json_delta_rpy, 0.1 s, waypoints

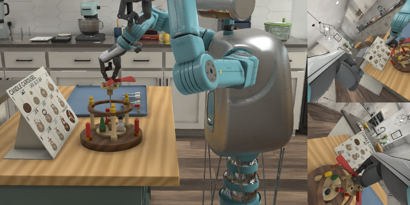R 534 -19 274, 4 -20 -98, 99 13 1, 1, tips 16 35 124, 16 57 126, 7 45 63. L 420 316 502, 23 -11 -97, -87 42 -25, 0, tips 21 -44 80, 17 -47 124, 6 -43 74. Base. Camera 327 1444 626, 2 -96 -30, -100 -2 0

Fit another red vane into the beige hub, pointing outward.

{"right": {"position": {"x": 0.3, "y": -0.1, "z": -9.8}, "rotation": {"roll": 0.0, "pitch": 0.0, "yaw": -0.3}, "grip": 0.00, "thumb": {"thumb_x": 0.5, "thumb_y": 9.5, "thumb_z": -3.3}, "index": {"index_x": 1.8, "index_y": -10.9, "index_z": -4.5}, "middle": {"middle_x": 0.0, "middle_y": 0.0, "middle_z": -0.1}}, "left": {"position": {"x": 0.0, "y": -0.2, "z": 0.0}, "rotation": {"roll": 0.2, "pitch": -0.2, "yaw": -0.1}, "thumb": {"thumb_x": 0.5, "thumb_y": -0.7, "thumb_z": 0.8}, "index": {"index_x": -0.5, "index_y": -1.1, "index_z": 0.9}, "middle": {"middle_x": 0.2, "middle_y": 0.2, "middle_z": 0.5}}}
